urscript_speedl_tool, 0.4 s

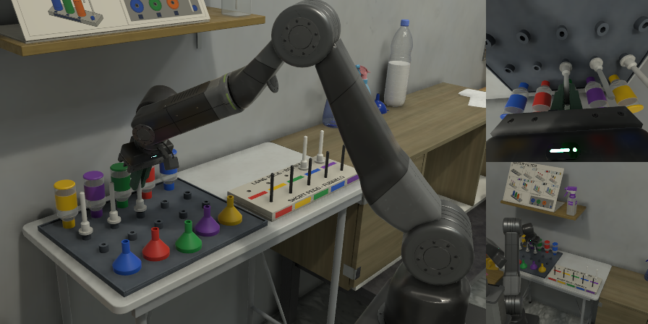R -231 546 1154, -30 91 30, -71 0 -71, 9. Base. Camera 641, 1 39 92, 100 -2 0

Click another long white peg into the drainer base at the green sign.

speedl(in_tool([-0.003, -0.113, -0.076, 0.00, 0.00, 0.00]), a=5)
rq_move(255)
set_base([0.000, 0.000, 0.000])
